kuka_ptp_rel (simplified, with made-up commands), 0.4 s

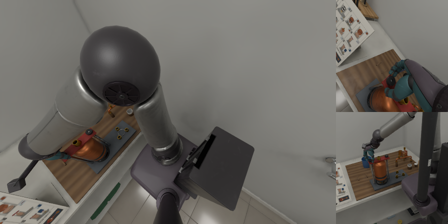R joints -29 9 15 117 -37 23 49, 402 288 1027, -1 -1 -100, 91 40 -1, 41, tips 15 19 124, 24 75 125, 6 75 125, -10 40 66, -22 39 59. Torso joints 679. Base. Camera -20 100 1548, 30 -42 -86, -81 -58 0

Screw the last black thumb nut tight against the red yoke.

PTP_REL {A1 26.75, A2 3.15, A3 22.47, A4 -1.16, A5 33.05, A6 -0.99, A7 -54.23}
GRIP(40.9)
